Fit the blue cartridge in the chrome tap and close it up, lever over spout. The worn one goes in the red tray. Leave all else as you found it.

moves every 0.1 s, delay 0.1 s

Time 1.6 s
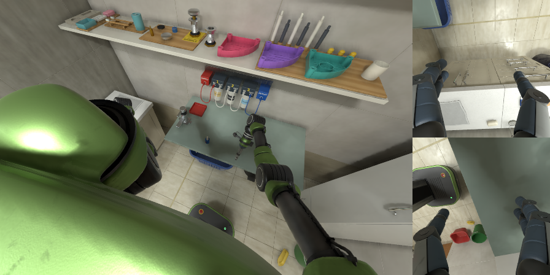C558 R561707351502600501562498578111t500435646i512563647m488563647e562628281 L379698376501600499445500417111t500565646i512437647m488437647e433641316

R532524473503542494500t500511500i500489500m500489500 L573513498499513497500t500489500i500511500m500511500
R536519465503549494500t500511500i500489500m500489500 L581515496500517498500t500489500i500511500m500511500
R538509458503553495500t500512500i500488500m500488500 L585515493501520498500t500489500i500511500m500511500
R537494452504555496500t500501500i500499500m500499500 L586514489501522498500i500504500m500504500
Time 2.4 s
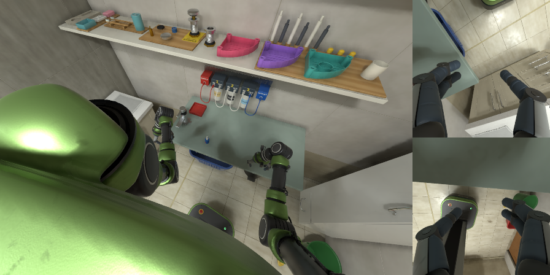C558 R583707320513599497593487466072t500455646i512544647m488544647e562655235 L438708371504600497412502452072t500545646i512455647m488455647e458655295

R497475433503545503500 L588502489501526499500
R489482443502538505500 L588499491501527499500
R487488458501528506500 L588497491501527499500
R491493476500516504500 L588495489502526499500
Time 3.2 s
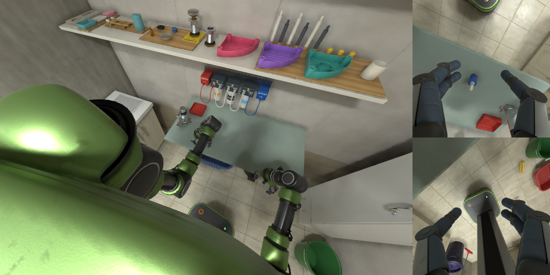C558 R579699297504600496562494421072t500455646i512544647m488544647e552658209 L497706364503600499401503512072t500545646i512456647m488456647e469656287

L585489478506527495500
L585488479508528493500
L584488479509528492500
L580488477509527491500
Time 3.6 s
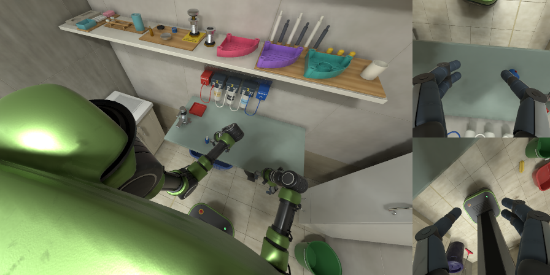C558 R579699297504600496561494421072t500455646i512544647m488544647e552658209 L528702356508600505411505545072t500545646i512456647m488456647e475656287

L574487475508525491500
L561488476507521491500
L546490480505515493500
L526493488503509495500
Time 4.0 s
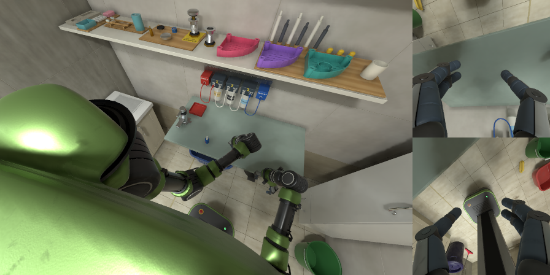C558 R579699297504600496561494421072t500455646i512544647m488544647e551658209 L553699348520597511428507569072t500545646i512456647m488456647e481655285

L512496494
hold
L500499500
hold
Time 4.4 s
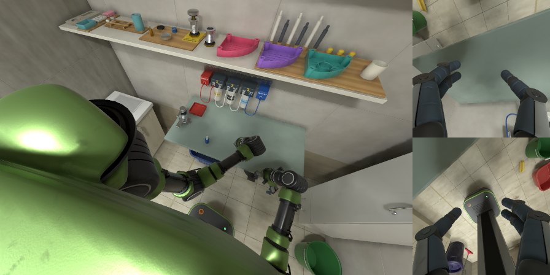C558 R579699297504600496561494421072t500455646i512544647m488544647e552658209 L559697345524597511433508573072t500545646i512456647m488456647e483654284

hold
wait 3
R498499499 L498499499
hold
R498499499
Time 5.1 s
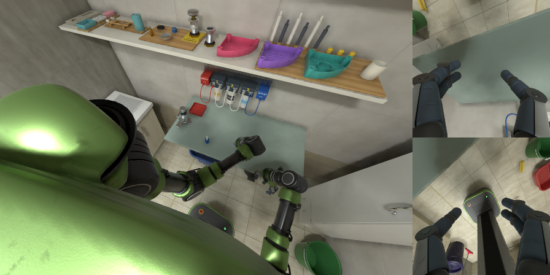C558 R579699297504600496561494421072t500455646i512544647m488544647e552658209 L558697345524596511433508573072t500545646i512456647m488456647e483655284

L499499499
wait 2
B501501501
B504505504
B509513510
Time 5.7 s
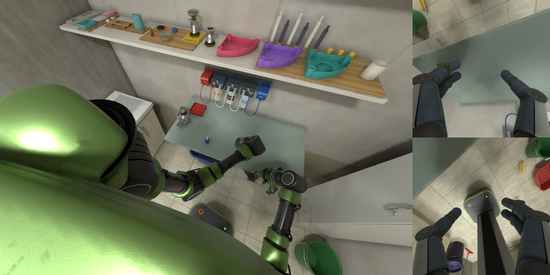C558 R579699297503600496561495421072t500455646i512544647m488544647e551658209 L558697346524596511432508573072t500545646i512456647m488456647e482655285

B515522516
B520530522
B525537528
B529543533
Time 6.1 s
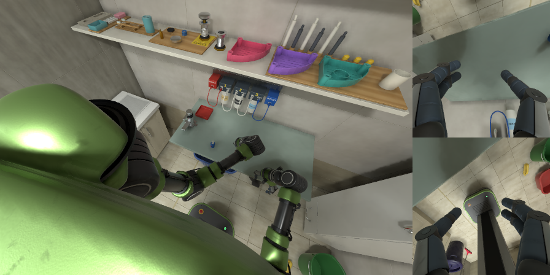C558 R578699298503600496561495421072t500455646i512544647m488544647e551658210 L558697347524596511432508573072t500545646i512456647m488456647e481655286

B532548536
B534552539
B536554541
B536555542
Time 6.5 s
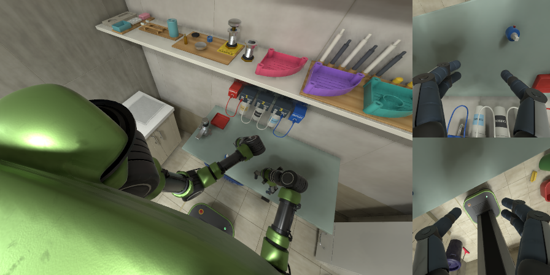C558 R579699297503600496561494421072t500455646i512544647m488544647e551658209 L558697346524597511432508573072t500545646i512456647m488456647e482655284

B536556542
B536555542
B535552540
B532548537
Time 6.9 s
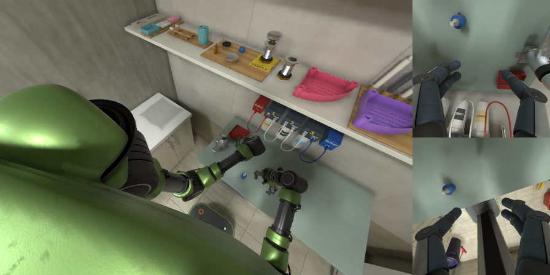C558 R579699296504600495561494421072t500455646i512544647m488544647e552658207 L558697345524596511433508573072t500545646i512456647m488456647e483655283

B529544533
B525537528
B520530523
B515523518
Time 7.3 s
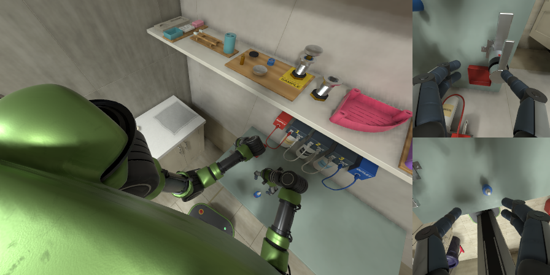C558 R579699296504600495561494421072t500455646i512544647m488544647e553658204 L558697344524596511433509573072t500545646i512456647m488456647e484655281

B511515512
B505506505
hold
hold
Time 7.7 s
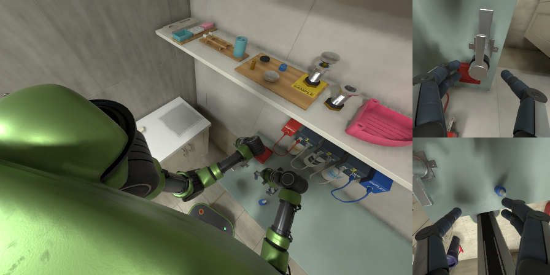C558 R579699296504600495561494421072t500455646i512544647m488544647e552658206 L559697344524596511433509573072t500545646i512456647m488456647e483655282

hold
hold
hold
L507502508498500502500t500498500i500502500m500502500
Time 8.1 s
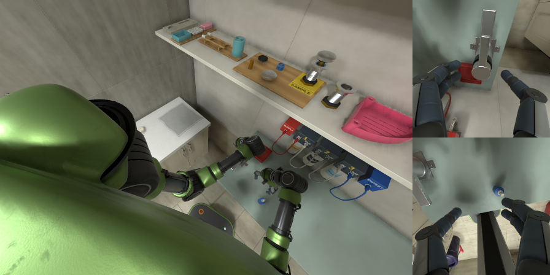C558 R579699297504600496561494421072t500455646i512544647m488544647e551658209 L558697346524596511432508573072t500545646i512456647m488456647e482655285

L516503513496500505500t500496500i500503500m500503500
L523508517494500509500t500481497i500514498m500514498
L523513516492501511500t500494499i500505499m500505499
L516518511491501512500t500503500i500499500m500499500
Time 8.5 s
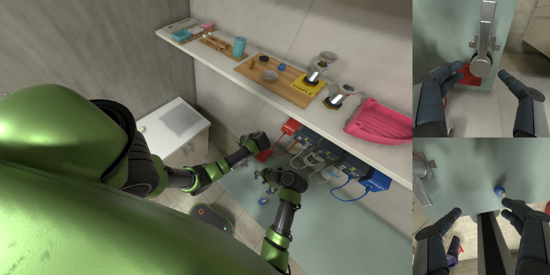C558 R579699297504600496561494421072t500455646i512544647m488544647e552658208 L564699350517598506432507573055t500535645i512463646m488463646e491651289

L507521506491501511500
L501521502494500508500
L498519500
L498513499
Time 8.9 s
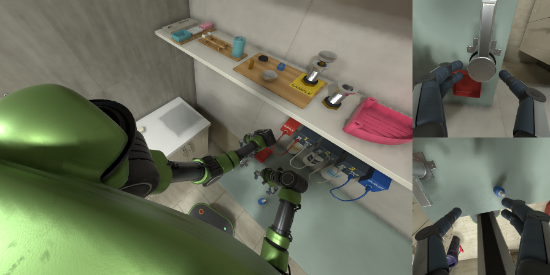C558 R579699297504600496561494421072t500455646i512544647m488544647e551658208 L567707352504600496432506573065t500542646i512459647m488459647e502644297

L498507499
L499502499
hold
hold
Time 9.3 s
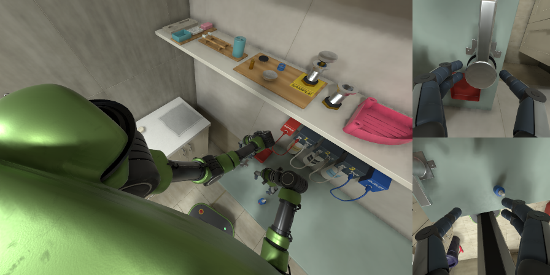C558 R579699297504600496561494421072t500455646i512544647m488544647e551658208 L567710352504600496432506573066t500542646i512459647m488459647e503644297

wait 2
L498498498t500495500i500505500m500505500
L497497498
L497498498t500495500i500505500m500505500
Lt500495500i500505500m500505500
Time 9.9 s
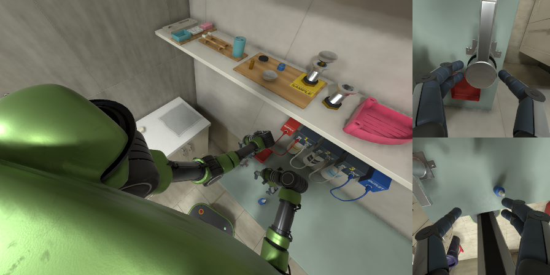C558 R579699297504600496561494421072t500455646i512544647m488544647e551658208 L566709352504600496432506573059t500538646i512463647m488463647e502644297

Lt500495500i500505500m500505500
Lt500495500i500505500m500505500
Lt500495500i500505500m500505500
Lt500495500i500505500m500505500
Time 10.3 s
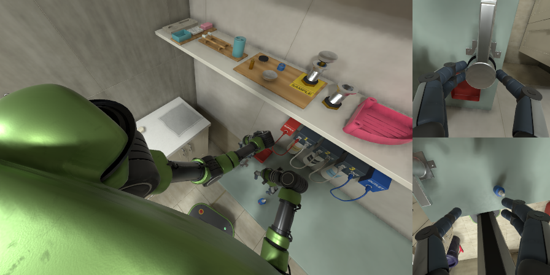C558 R579699297504600496561494421072t500455646i512544647m488544647e551658208 L566710352504600496432506573048t500533646i512468647m488468647e502644297

Lt500499500i500505500m500505500
Li500500499m500501500
Lt500489497i500508498m500507498
L499497499t500478493i500515496m500514496
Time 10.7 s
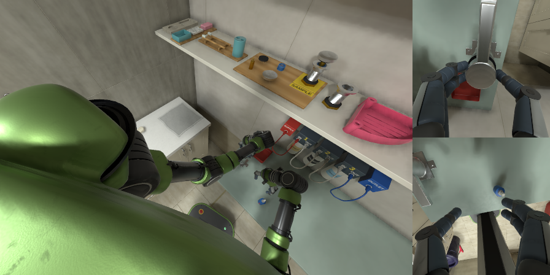C558 R579699297504600496561494421072t500455646i512544647m488544647e551658208 L566710352504600496432506573046t500532646i512469647m488471647e502644297

L499487499t500471489i500522494m500521494
L498475499t500473490
L495466498i500522494
L488466496m500521494
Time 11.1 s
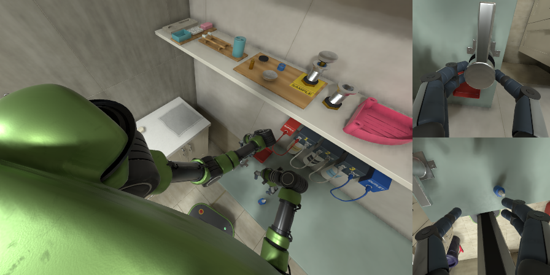C558 R579699297504600496561494421072t500455646i512544647m488544647e551658208 L566704351504600496432506573041t500529644i512470646m488472646e502644296

L474476491
L460488487
L448498483
R498499502 L442500482
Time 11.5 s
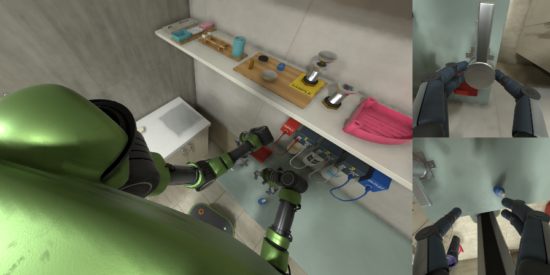C558 R579699297503600496561494421072t500455646i512544647m488544647e551658208 L556697348504600496432506573041t500529644i512470646m488472646e495649293

R496499512 L439501480
R493500525500499500500 L439501481
R490500541500498500500 L439502481
R488500552500497500500 L440502481
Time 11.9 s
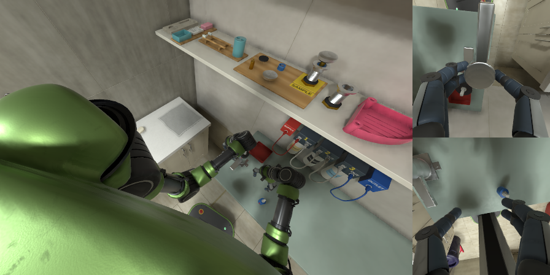C558 R578699303504600496562494422072t500455646i512544647m488544647e553658212 L535697342504600496432506573041t500529644i512470646m488472646e477656284

R486500558500497500500 L440502480
R485499560501497500500 L441501481
R485499559501498500500 L449501483
R485499559501498500500 L460500486
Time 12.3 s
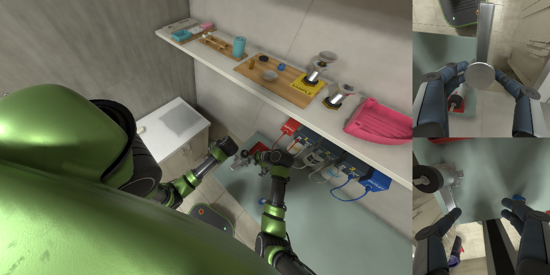C558 R572699326504600495565494424072t500455646i512544647m488544647e559656233 L511698334504600496432506573041t500529644i512470646m488472646e457658268

R486500558501497500500 L475500491
R487503556501497500500 L488500495
R490512546501497500500
R492521533
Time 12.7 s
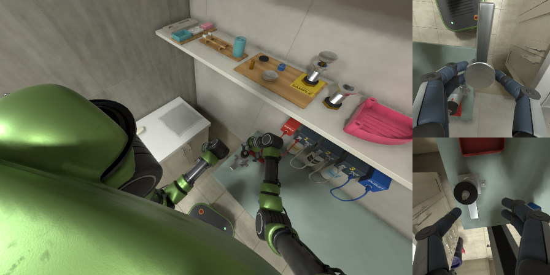C558 R568700345504600495567494426072t500455646i512544647m488544647e561652248 L505698332504600496432506573041t500529644i512470646m488472646e453658264

R495527517501497500500
R497529506501497500500
R499527500501497500500
R500525498
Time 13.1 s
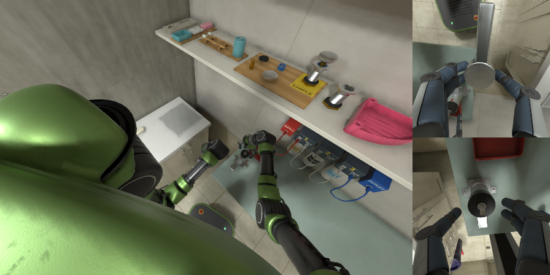C558 R566710351504600495570494428072t500455646i512544647m488544647e561648256 L505698332504600496432506573041t500529644i512470646m488472646e452658264

R500517499
R500510499
R500503499500499500500
hold
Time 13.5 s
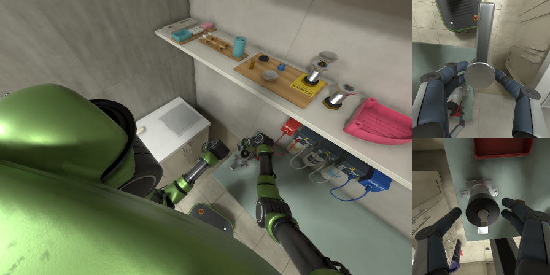C558 R566716351504600496570494429072t500455646i512544647m488544647e562647257 L505698332504600496432506573041t500529644i512470646m488472646e452658264

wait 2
R500499499
hold
L501499498
hold
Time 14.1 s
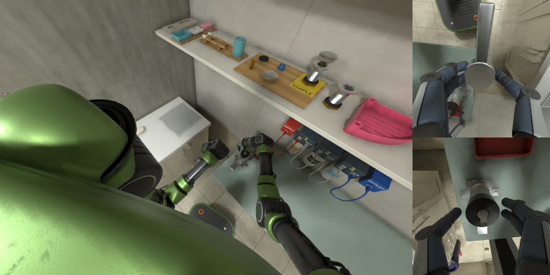C558 R566716352504600496571494430072t500455646i512544647m488544647e562647257 L505698332504600496432506573041t500529644i512470646m488472646e452658264

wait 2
Rt500503500i500496500m500496500
Rt500504500
Rt500504500i500495500m500495500
Rt500504500i500495500m500495500 Lt500475492i500523493m500521493
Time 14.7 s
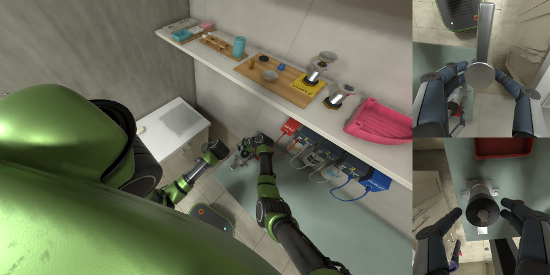C558 R566716352504600496571494430068t500457646i512542647m488542647e562647257 L505698332504600496432506573041t500529644i512470646m488472646e452658264

Rt500505500i500495500m500495500
Rt500505500i500495500m500495500
Rt500505500i500495500m500495500
Rt500505500i500495500m500495500
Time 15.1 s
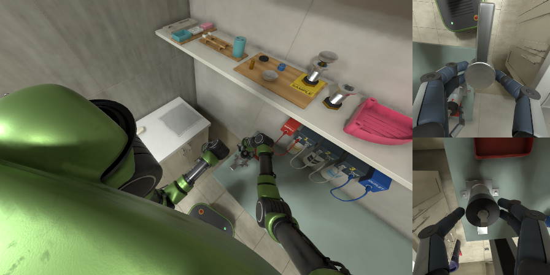C558 R566716352504600496571494430056t500463646i512536647m488536647e562647257 L505698332504600496432506573041t500529645i512470646m488472646e452658264

Rt500505500i500499500m500499500
Rt500502500
Rt500516496i500487497m500487497
Rt500532488i500474493m500474493
R500498499t500542479i500464487m500464487
R500492499500502500500t500541480i500465488m500465488
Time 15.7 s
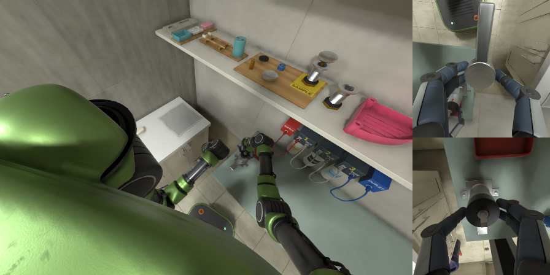C558 R566716351504600496571494430048t500468645i512533647m488534647e562647257 L505698332504600496432506573041t500529645i512470646m488472646e452658264

R500485498501503500500i500464487m500464487
R500476498501503500500m500463487
R500471497500503500500
R502464497500503500500
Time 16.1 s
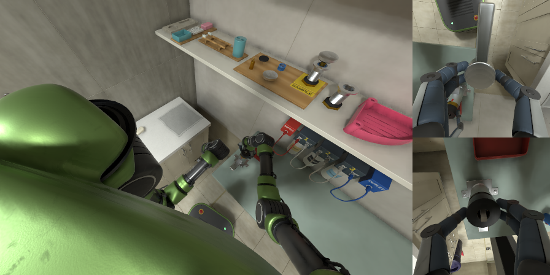C558 R566710352504600496569494428047t500469644i512534646m488534646e561648255 L505698332504600496432506573041t500529645i512470646m488472646e452658264

R505462494500503500500
R514470485500503500500
R523483473499503500500
R532496462499503500500
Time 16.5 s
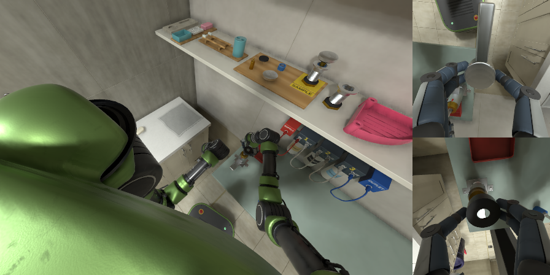C558 R568699350504600497566495425047t500469644i512534646m488534646e562649253 L505698332504600496432506573041t500529645i512470646m488472646e452658264

R537505457500504500500
R536519458500504500500
R532532463500503500500
R523545473500503500500
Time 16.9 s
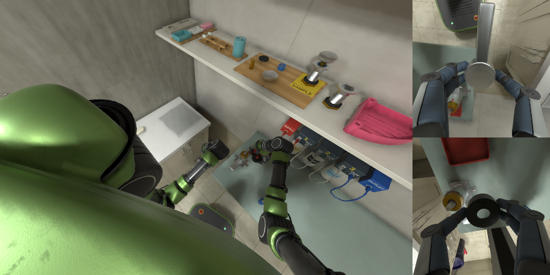C558 R581701336504600496563495422047t500469644i512534646m488534646e563653242 L505698332504600496432506573041t500529645i512470646m488472646e452658264

R516553481500503500500
R511558486500504500500
R509557489500504500500
R506551492500504499500
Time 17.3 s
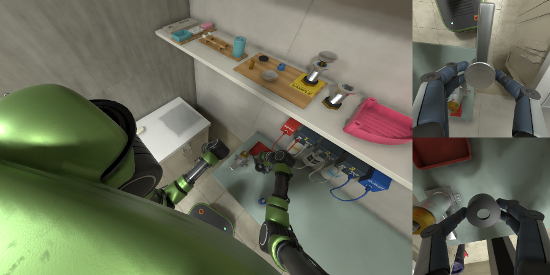C558 R588722327503600496559495419047t500469644i512534646m488534646e564655236 L505698332504600496432506573041t500529645i512470646m488472646e452658264

R503543495500503499500
R501535497500503499500
R500528498500503500500
R500518499
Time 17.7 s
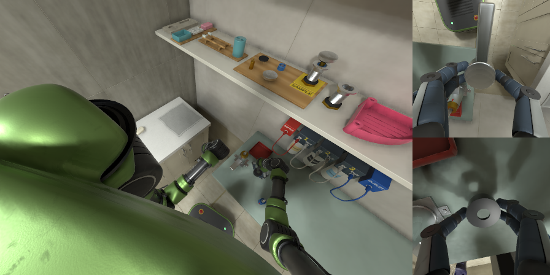C558 R589736326503600495556494417047t500469644i512534646m488534646e565654238 L505698332504600496432506573041t500529645i512470646m488472646e452658264

R500509499
hold
hold
R499499499
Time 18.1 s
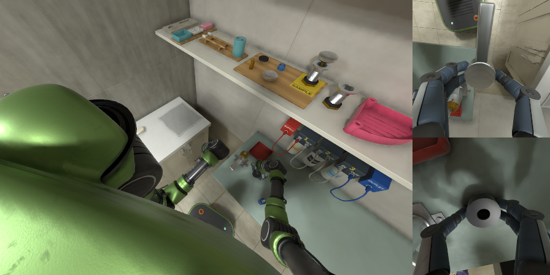C558 R590741326503600495555494416047t500469644i512534646m488534646e565654239 L505698332504600496432506573041t500529645i512470646m488472646e452658264

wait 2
Rt500521494i500481496m500480496
R500499499501499500500t500501500i500499500m500499500
R500498499t500499500i500501500m500501500
R500498499500500500500t500498500i500503500m500503500
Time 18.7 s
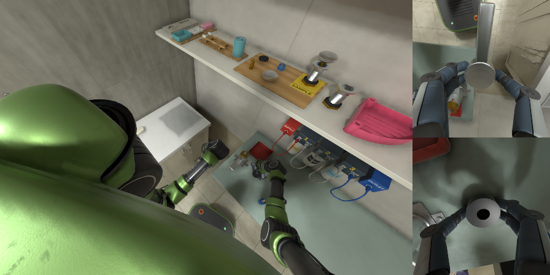C558 R590741326503600495555495417050t500467645i512534647m488535647e565654239 L505698332504600496432506573041t500529645i512470646m488472646e452658264

Rt500498500i500503500m500503500
R499496499500499500500t500495500i500504500m500504500
R499485500t500494501
R498471501500498500500i500502500m500501500
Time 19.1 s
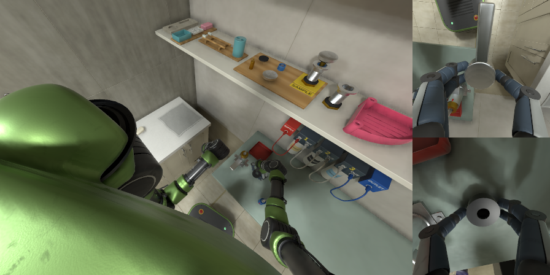C558 R589740326503600495556495417058t500464645i512538647m488538647e565654239 L505698332504600496432506573041t500529645i512470646m488472646e452658264

R494458505
R490450509500498499500
R486446513500498499500
R484445516499498500500
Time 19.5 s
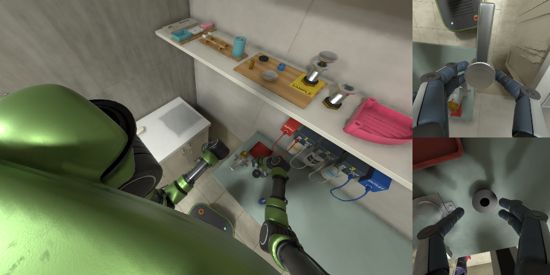C558 R588727328503600496557495418062t500460646i512539647m488539647e564655237 L505698332504600496432506573041t500529645i512470646m488472646e452658264

R482446519499498500500
R480448522499498500500
R474457528500498500500
R469468533500498500500
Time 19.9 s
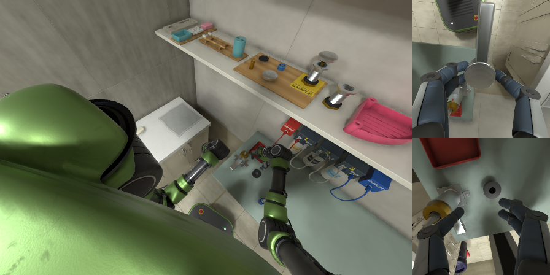C558 R582708335504600495559494420062t500460646i512539647m488539647e563654241 L505698332504600496432506573041t500529645i512470646m488472646e452658264

R465482536500498500500
R466495535500498500500
R475510526500498500500
R484521515500498500500
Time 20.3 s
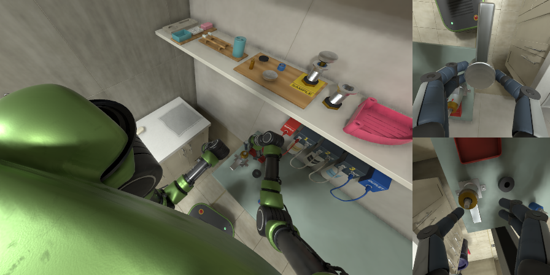C558 R570700347505600495561493421062t500460646i512539647m488539647e562650251 L505698332504600496432506573041t500529645i512470646m488472646e452658264

R493527506500498500500
R498528501
R500527499500498500500
R500525498
